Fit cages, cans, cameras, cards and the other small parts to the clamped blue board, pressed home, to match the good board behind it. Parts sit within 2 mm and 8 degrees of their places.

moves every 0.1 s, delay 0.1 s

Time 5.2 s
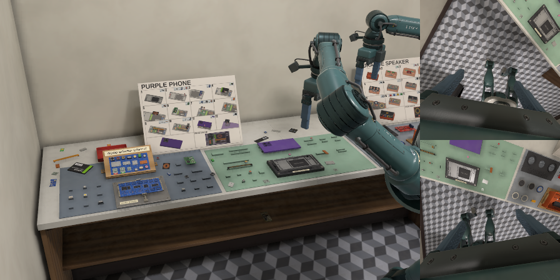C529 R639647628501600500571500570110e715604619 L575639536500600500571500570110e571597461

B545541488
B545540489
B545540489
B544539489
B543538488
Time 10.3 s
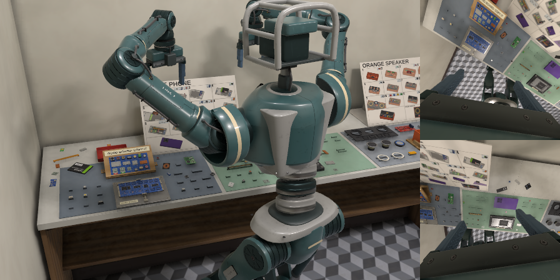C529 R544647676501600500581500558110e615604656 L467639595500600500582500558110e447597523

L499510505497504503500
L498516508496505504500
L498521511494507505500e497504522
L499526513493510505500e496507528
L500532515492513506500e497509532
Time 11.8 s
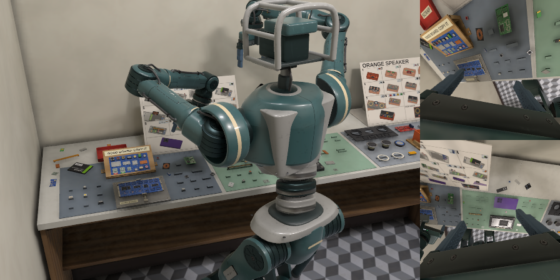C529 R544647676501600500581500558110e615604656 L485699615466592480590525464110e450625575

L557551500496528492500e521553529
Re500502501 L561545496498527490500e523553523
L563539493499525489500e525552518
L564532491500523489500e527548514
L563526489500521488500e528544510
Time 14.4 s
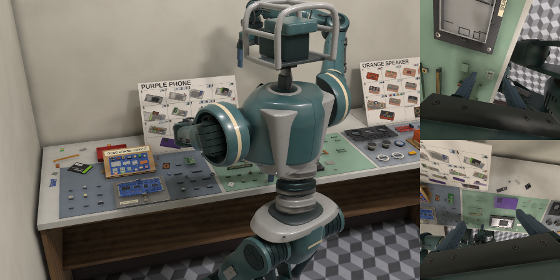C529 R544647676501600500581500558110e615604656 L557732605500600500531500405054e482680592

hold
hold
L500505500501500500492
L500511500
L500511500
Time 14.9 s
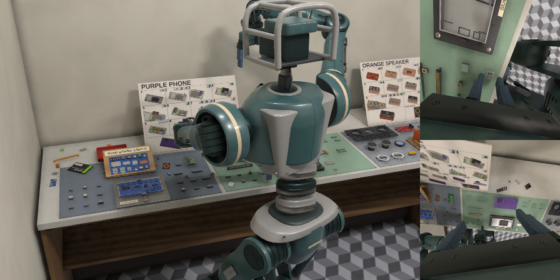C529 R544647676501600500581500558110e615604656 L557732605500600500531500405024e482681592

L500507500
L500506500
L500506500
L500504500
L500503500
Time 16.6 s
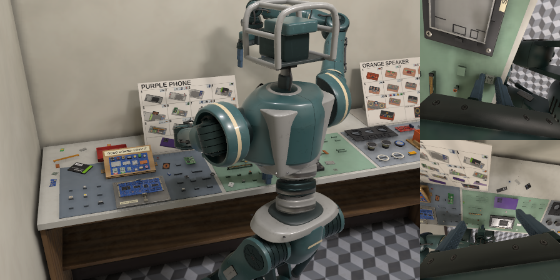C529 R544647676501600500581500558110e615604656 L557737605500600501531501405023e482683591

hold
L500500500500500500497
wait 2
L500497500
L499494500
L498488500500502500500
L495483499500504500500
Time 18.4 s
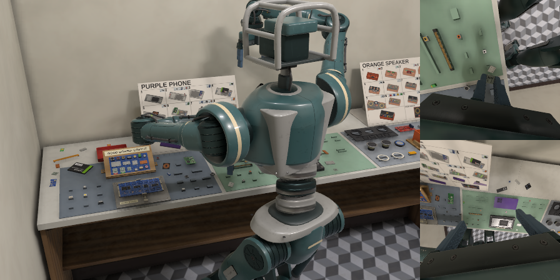C529 R544647676500600500581500558110e615605656 L516722598501600501477501403017e443666568

L447499490500520500500
L446499490499520500500
L446499490499520501500
L447500490500520501500
L447501490500520500500
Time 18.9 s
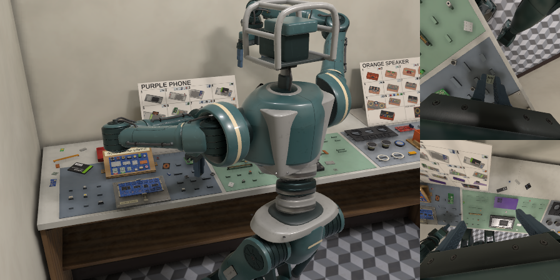C529 R544647676500600500581500558110e615605656 L491722593500600500447500415017e432659546

L446502490500520500500
L446502490500520500500
L447503490500520500500
L447504490500520500500
L448505490500519501500
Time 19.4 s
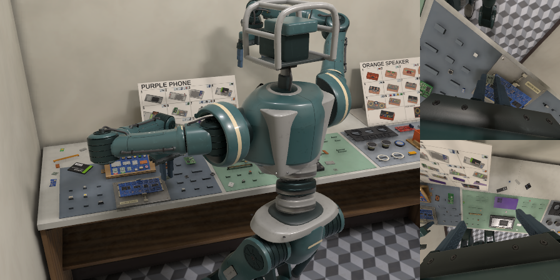C529 R544647676500600500581500558110e615605656 L462723588501600500421501439017e429654521

L451506491500518501500e502493479
L458508492500516501500
L466509494500514500500
L475511495500511500500
L485511497500507501500
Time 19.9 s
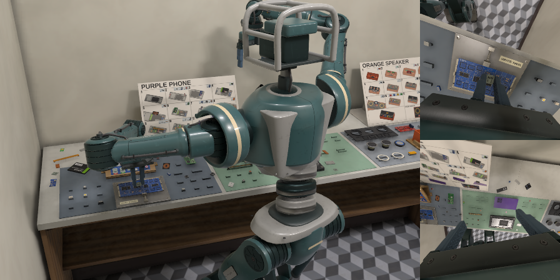C529 R544647676500600500581500558110e615605656 L438726583500600500406500466017e430652511

L494509499500504501500
L499506500
hold
hold
hold
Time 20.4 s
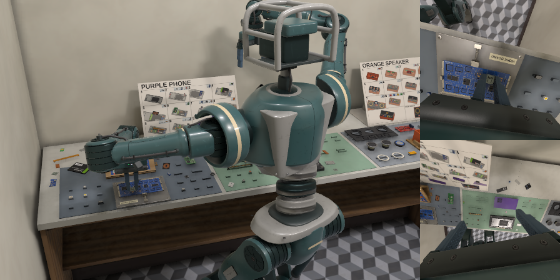C529 R544647676501600500581500558110e615605656 L434730583500600500404500473017e430653510

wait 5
L500502502
L499505503501500500500
L499506502
L500505500
L500504500
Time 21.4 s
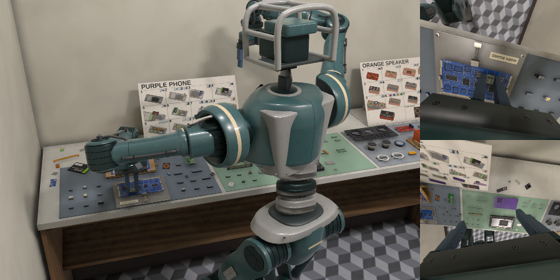C529 R544647676501600500581500558110e615605656 L434732583500600501404500473017e430654511

L500504500500500500492
L500504500500500500492
L500504500500500500492
L500504500
L500507500
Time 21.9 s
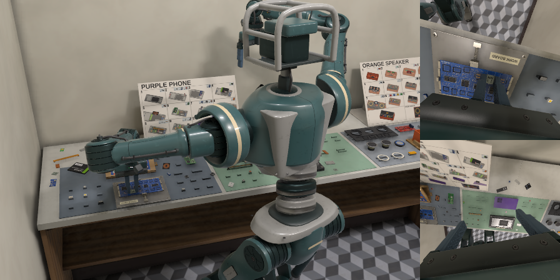C529 R544647676500600500581500558110e615605656 L434734583500600501404500473016e430654512

L500508500
L500510500
L500512500
L500513500
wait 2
L500510500
L500507500500500500508
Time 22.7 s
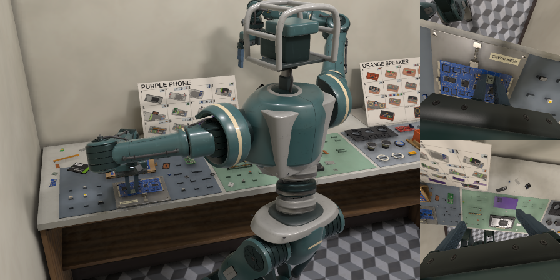C529 R545647675500600500581500558110e615605656 L434734583500600501404500473016e430654512

L500504500
L500502500
hold
hold
L500501500
L500499500
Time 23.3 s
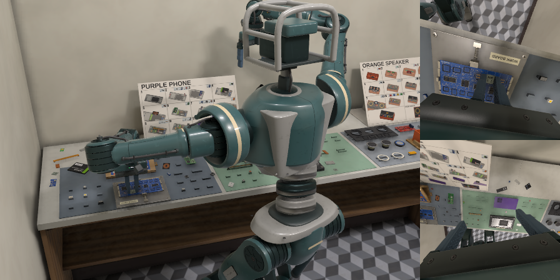C529 R544647676500600500581500558110e615605656 L434734583500600501404500473017e430654511

hold
hold
hold
hold
L500500500500500500490
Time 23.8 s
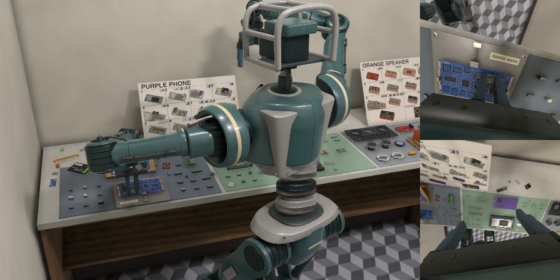C529 R544647676501600500581500558110e615605656 L434733583500600501404500473014e430654511

hold
hold
L500500500500500500509
hold
hold
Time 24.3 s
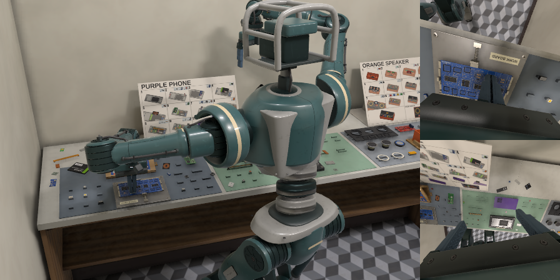C529 R544647676501600500581500558110e615605656 L434733583500600501404500473007e430654511

L500498500
L500497500500500500506
L500497500
hold
hold
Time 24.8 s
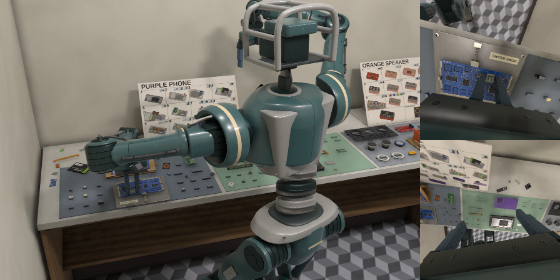C529 R544647676501600500581500558110e615605656 L434732583500600501404500473021e430654511

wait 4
L500498500
L502494500500501500500
L506490501500503500500
L512487502500504500513
L521487504500506500500
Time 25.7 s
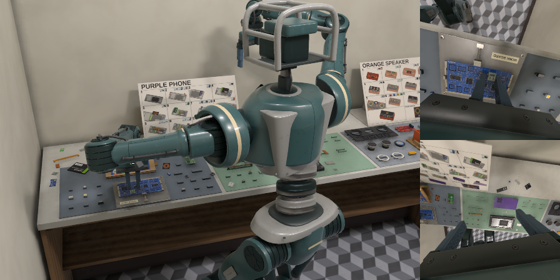C529 R544647676501600500581500558110e615605656 L436729584500600501403500476022e430653511

L529487505500507500500
L537489506500509500500
L543491508500510500500
L549494509499511500500
L552495509499511499500e497500532
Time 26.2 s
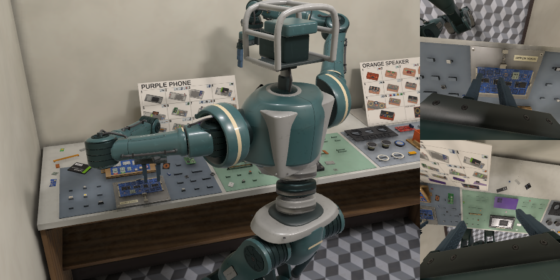C529 R544647676501600500581500558110e615605656 L454723587499600501400500491034e430653515

L553497508500511499500
L553498508500512500500
L553499509500512500500
L552500509500512500500
L552502509500511499500
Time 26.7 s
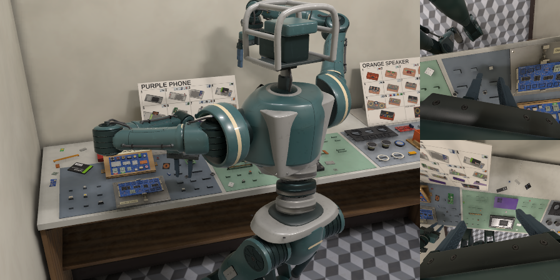C529 R544647676501600500581500558110e615605656 L482722591499600501401499512034e430655536

L553503509499511499500
L553504509500512500500e522508556
L551506509500512500500
L547508508500511500500
L541510506500509499500
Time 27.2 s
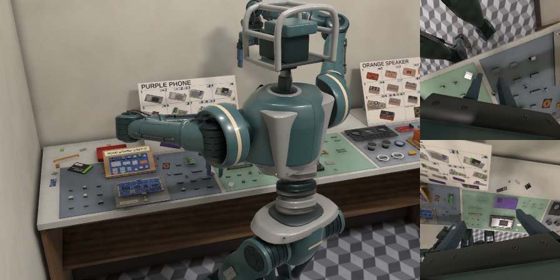C529 R544647676501600500581500558110e615605656 L510724596500600500406499533034e440660564

L532512505500508499500
L523514504500506500500
L513513502500504500500
L505511500
L501506500500501499500
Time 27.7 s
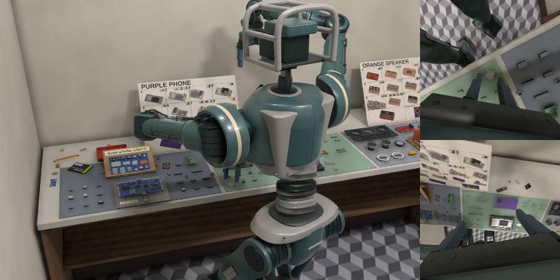C529 R544647676501600500581500558110e615605656 L523731598500600500410500544034e451666578

hold
hold
hold
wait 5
L499506500500500500492
L499511500
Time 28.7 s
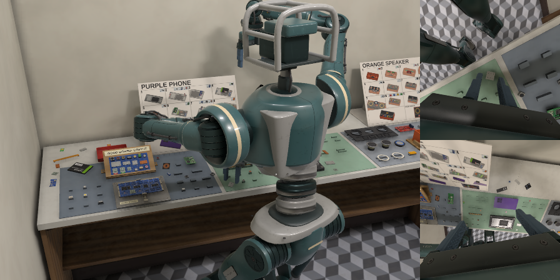C529 R544647676501600500581500558110e615605656 L523732598500600500410500544033e451667578

L500510500
L500507500
L500506500
L500505500
L500504500
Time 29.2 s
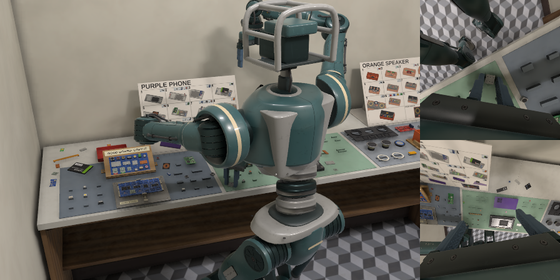C529 R544647676501600500581500558110e615605656 L523736598500600500410500544026e451669577

L500503500
L500502500
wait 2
L500501500
L500500500
hold
L500500500500500500475
hold
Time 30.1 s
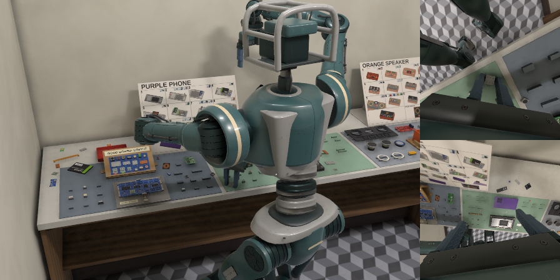C529 R544647676501600500581500558110e615605656 L523737598500600500410500544025e452670577

hold
hold
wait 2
L500497500
L500494500
L499489500500498500500
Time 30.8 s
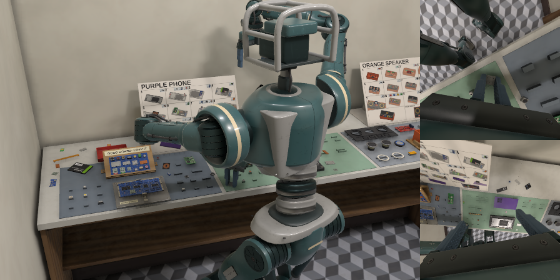C529 R544647676501600500581500558110e615605656 L523736598500600500410500544018e452669577

L496485500500496500500
L489484500500492500500
L481486499500489500500
L472489499500486500500
L466492498500484500500
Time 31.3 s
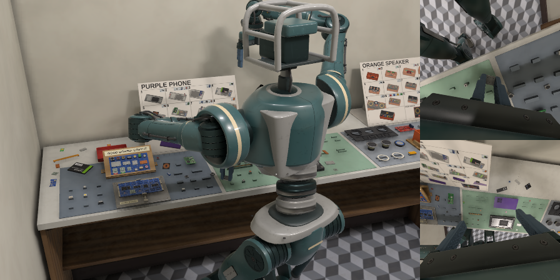C529 R544647676501600500581500558110e615605656 L517729598500600500405500532018e447665574

L462496498500482500500
L459499498500481501500
L458502498500481501500
L460505498500481500500
L464509498499483500500
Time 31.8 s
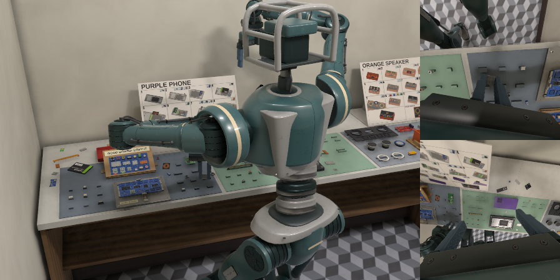C529 R544647676500600500581500558110e615605656 L496728597500600501400500498018e436662556

L469512498499485500500
L478515499500488501500
L487516499500490501500
L494514500500493500500
L498510500
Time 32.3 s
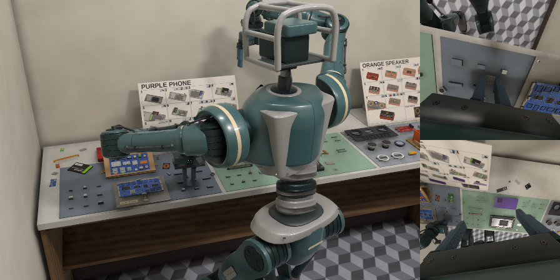C529 R544647676501600500581500558110e615605656 L484735596500600500403500475018e432663544

L500506500
hold
hold
L500500500
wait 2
L500500500500500500510
L500500500500499500507
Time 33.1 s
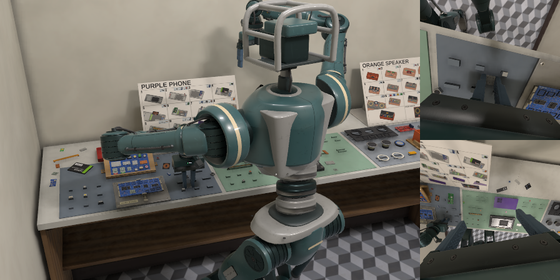C529 R544647676501600500581500558110e615605656 L484737596500600500404500473018e432665544

hold
hold
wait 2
L500497500
L500494500
L500493500500498500500
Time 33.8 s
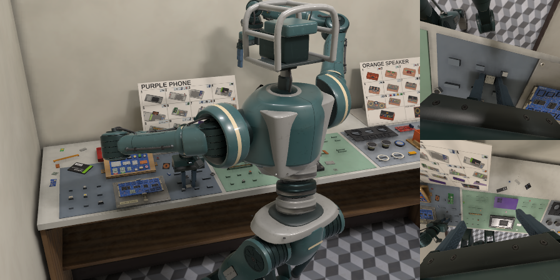C529 R544647676501600500581500558110e615605656 L484737596500600500404500473025e432665544

L500494500500496500500
L500496500500492500500
L500497500500489500508
L500498500500486500500
L500498500500484500500
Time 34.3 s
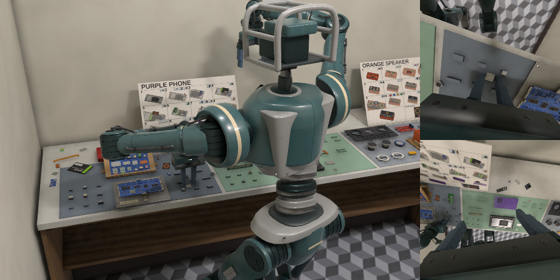C529 R544647676501600500581500558110e615605656 L484734596500600500407500462026e432664543

L500498500500483501500
L500498500500482501500
L500498500500481500500
L500498500500481500500e500499500
L500497500500481500500
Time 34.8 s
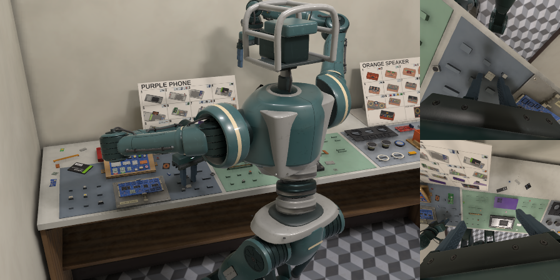C529 R544647676501600500581500558110e615605656 L484733596500600500424500435033e432665543

L501497500500481500500
L500498500500481500500
L500498499500482500500
L500498500500482500500
L500497500500481500500
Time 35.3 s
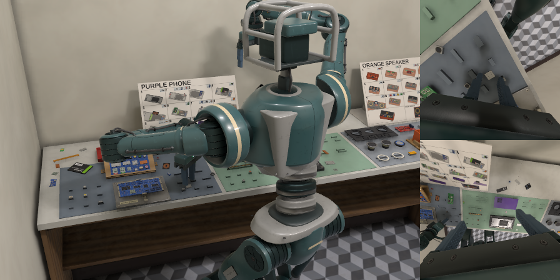C529 R544647676501600500581500558110e615605656 L484731596500600500451500413033e432665542

L500497500500481500500
L500498500500481500500
L500498500500481500500
L500498500500482500500
L500499500500482500500
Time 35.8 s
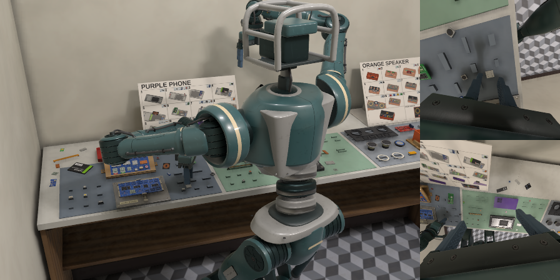C529 R544647676501600500581500558110e615605656 L484730596500600500484500401033e432666541

L500501500500482500500
L500502500500483500500
L500502500500484501500
L500502500500487501500
L500502500500490500500
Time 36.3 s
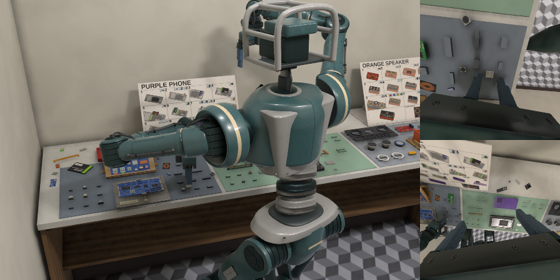C529 R544647676501600500581500558110e615605656 L484730596500600500517500401033e433668541

L500502500500494500500
L500503500500497500500
hold
hold
hold
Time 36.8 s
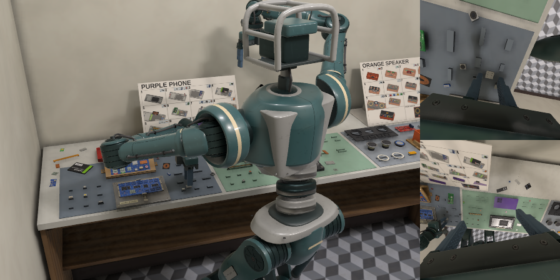C529 R544647676501600500581500558110e615605656 L484732596500600500527500404033e433669541

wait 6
L500506500500500500492e500499501
L500511501500501500500
L500511501
L500508500
L500506499
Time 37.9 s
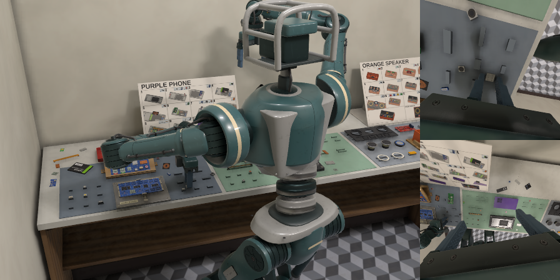C529 R544647676501600500581500558110e615605656 L484735596500600500526500403025e433670541

L500505500
L500504500
L500503500
L500502500
hold
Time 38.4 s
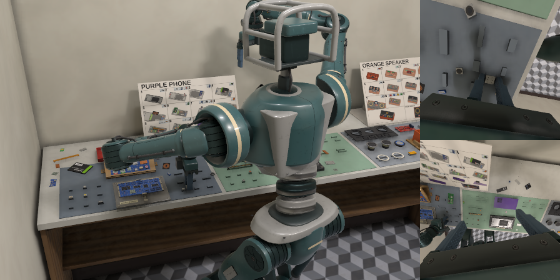C529 R544647676501600500581500558110e615605656 L484737596500600500526501403025e434671541

hold
L500501500
L500500500
L500499500
L500499500500500500475
hold
L500500500
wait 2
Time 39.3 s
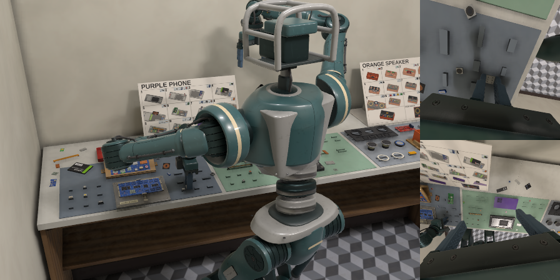C529 R544647676501600500581500558110e615605656 L484737596500600500526500403018e434671541

hold
L500497500
L500494500
L499488500
L497483500
L489481499
L479481498
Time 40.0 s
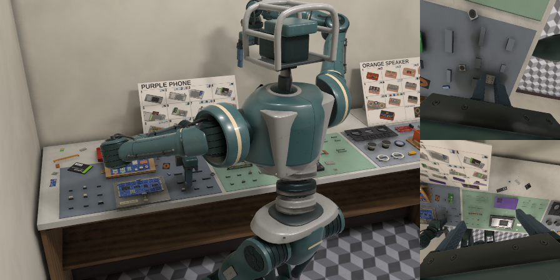C529 R544647676501600500581500558110e615605656 L483731596500600500526501403018e432668540

L468484497
L460489496
L453494495500499500500
L451498495
L454502496
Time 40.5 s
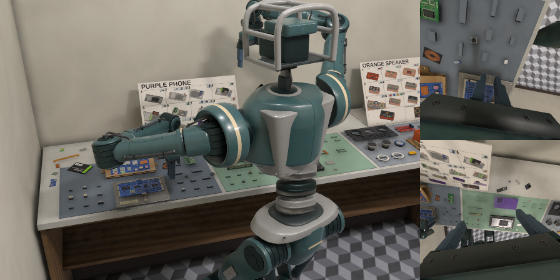C529 R544647676501600500581500558110e615605656 L466725594500600500526500404018e430662528

L460505496
L468508497
L476510498
L487511499
L495509499
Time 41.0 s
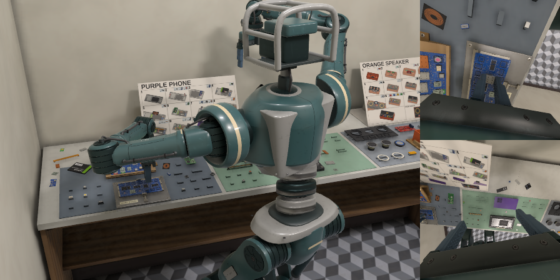C529 R544647676501600500581500558110e615605656 L446728593500600500526500404018e430661520

L499505500
L500502500
hold
hold
hold
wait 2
